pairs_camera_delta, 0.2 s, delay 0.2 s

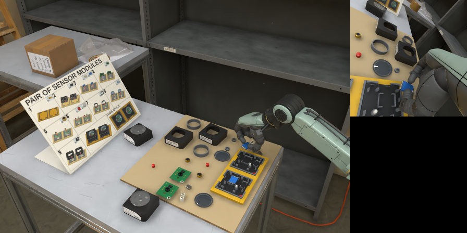R 255 103 1173, 2 80 60, -50 -52 70, 7, tips 22 37 129, 24 73 130, 8 54 76, -14 52 67. Base. Camera 829, -3 -82 -58

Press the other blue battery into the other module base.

position x=-4 y=+16 z=-21 rotation rx=-0.8 ry=-13.2 rz=-9.2 grip=-7 thumb thumb_x=+0 thumb_y=+6 thumb_z=-2 index index_x=+1 index_y=-5 index_z=-2 middle middle_x=+0 middle_y=+0 middle_z=+0 ring ring_x=+0 ring_y=+0 ring_z=+0
